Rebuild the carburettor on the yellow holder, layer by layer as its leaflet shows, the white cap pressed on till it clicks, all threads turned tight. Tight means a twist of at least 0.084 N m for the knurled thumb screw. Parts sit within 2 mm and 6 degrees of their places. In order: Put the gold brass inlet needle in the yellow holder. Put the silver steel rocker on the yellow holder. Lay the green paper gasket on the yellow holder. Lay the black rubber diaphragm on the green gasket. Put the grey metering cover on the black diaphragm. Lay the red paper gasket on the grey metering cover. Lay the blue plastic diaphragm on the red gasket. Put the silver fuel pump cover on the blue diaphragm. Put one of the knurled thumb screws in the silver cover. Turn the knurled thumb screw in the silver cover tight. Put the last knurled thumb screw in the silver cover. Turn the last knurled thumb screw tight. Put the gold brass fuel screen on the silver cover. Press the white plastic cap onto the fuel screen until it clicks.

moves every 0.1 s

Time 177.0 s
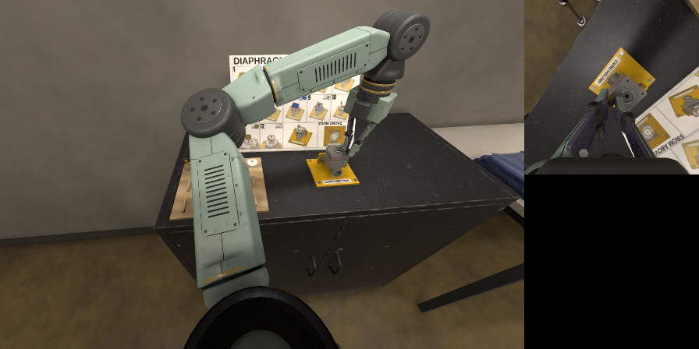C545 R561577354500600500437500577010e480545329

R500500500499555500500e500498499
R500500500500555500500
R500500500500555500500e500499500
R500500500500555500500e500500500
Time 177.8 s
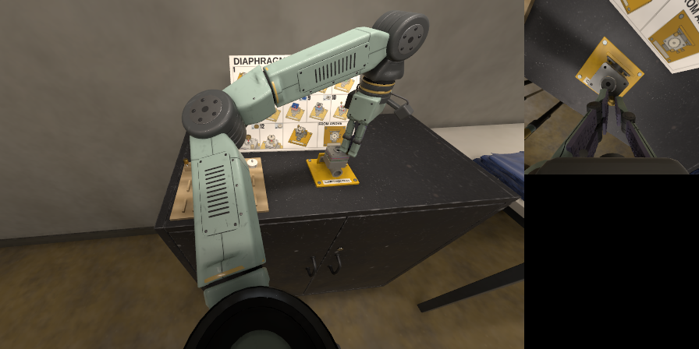C545 R561577354500600500577500564010e480546329

R500500500500555500500e500498499
R500500500500554500500
R500500500500554500500e500496499
R500500500500555500500
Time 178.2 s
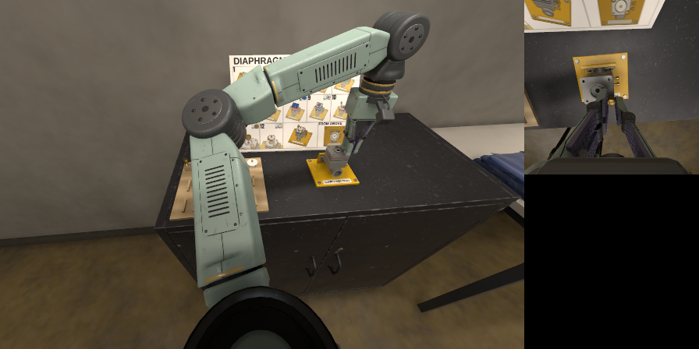C545 R561577354500600500600500492010e480546329

R500500500500554500500e499499499
R500500500500555500500e500498499
R500500500500554500500
R500500500500543500500
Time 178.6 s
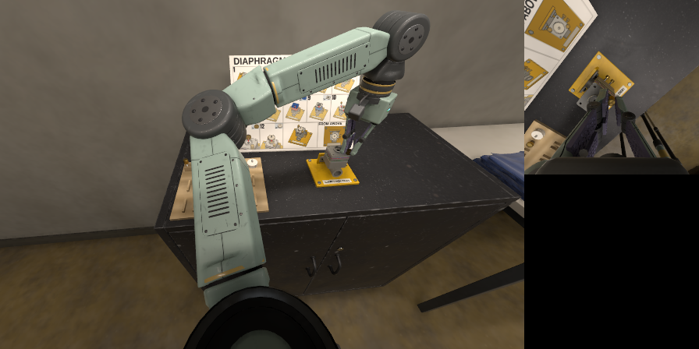C545 R561577354500600500566500425010e480546329

R500500500500523500500
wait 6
R500501500
hold
hold
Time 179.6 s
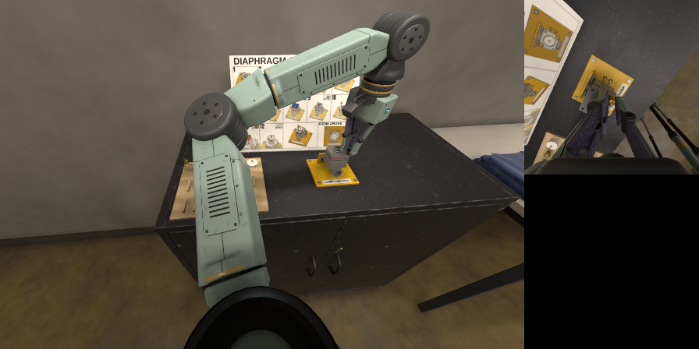C545 R561577354500600500557500418010e480547330

R500501500500500500510
R500501500500500500509
hold
hold
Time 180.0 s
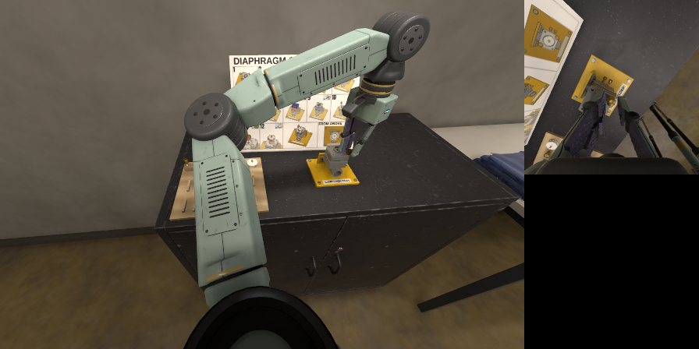C545 R561577354500600500557500418019e480547330

R500500500500489500500
R501500500500468500500
R501500500500452500500
R500500501500446500500
